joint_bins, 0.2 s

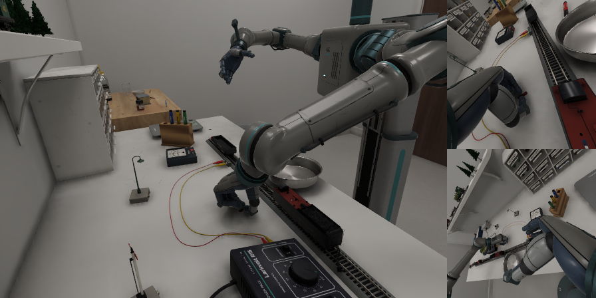R joints 115 66 72 123 123 37 -116, 455 3 282, -31 93 -20, 85 17 -50, 93, tips 15 -10 122, 21 103 119, 4 105 123, -13 105 119, -28 101 98. L joints 130 77 23 82 126 62 88, 485 440 -2, -9 -2 -100, -61 79 4, 0, tips 18 -37 105, 19 -59 104, 6 -36 87, -9 -32 78, -18 -32 70. Torso joints 702. Camera 523 945 364, 0 -92 -38, -100 3 -5

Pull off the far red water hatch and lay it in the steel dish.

128 128 128 128 128 128 128 255 128 128 128 128 128 128 128 128 128 128 128 128 128 128 128 127 128 128 128 129 128 128 0 128 128 128 128 128 128 128 128 128 128 128 128 128 128 128 128
